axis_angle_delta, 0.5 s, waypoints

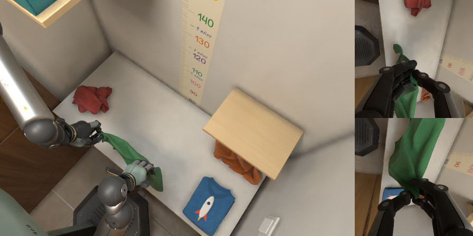R 405 -125 324, 42 0 -91, 84 37 39, 0, tips 0 -4 142, 23 2 144, 0 12 148, -23 1 144. L 401 124 323, 42 -1 -91, 91 0 42, 0, tips 0 5 142, 23 -3 144, 0 -13 147, -23 -3 144. Base. Camera 386 -278 1176, 28 21 -94, 62 -78 1

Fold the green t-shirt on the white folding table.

right position: 0.0 0.0 0.0; thumb: 0.0 0.6 -0.3; index: 0.0 0.1 0.0; middle: 0.0 -1.1 -0.4
left position: 0.0 0.0 0.0; thumb: 0.0 -0.7 -0.3; index: 0.0 0.0 0.0; middle: 0.0 1.1 -0.4; ring: 0.0 0.0 0.0
base: 0.0 0.0 0.0
